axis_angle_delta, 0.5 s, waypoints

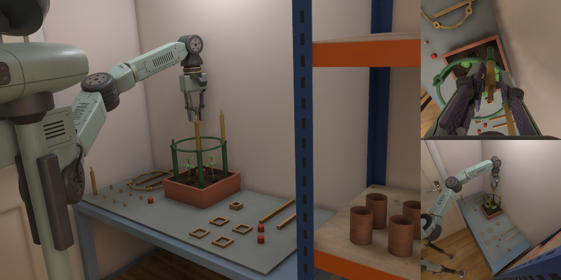R 855 14 270, 0 -1 -100, 84 -54 1, 24. Base. Camera -314 -734 543, 83 50 -25, 50 -87 -7

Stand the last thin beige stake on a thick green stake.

position: 0.0 0.1 2.5
base: 0.0 0.0 0.0
